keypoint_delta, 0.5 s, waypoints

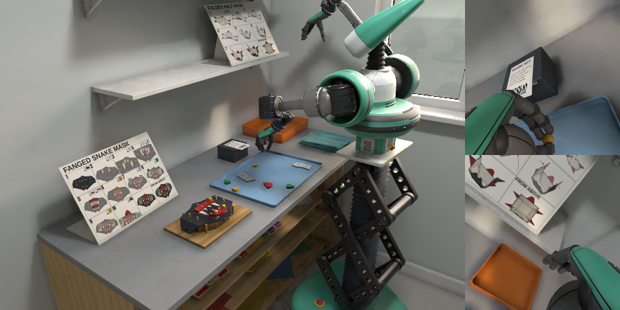R 405 258 2051, 0 100 0, -78 0 62, 96, tips 15 -12 123, 21 106 124, 4 106 125, -13 107 122, -28 104 102. L 147 763 1820, -1 100 2, 95 1 -31, 8, tips 15 -34 124, 24 -57 125, 7 -57 125, -10 -40 58, -21 -40 52. Base. Camera 827, -1 40 92, 100 2 0

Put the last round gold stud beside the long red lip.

R500500499500500501500500501 L446452392495500502508501493t501488497i499507498m500506497r499499499l500499499 B500500500
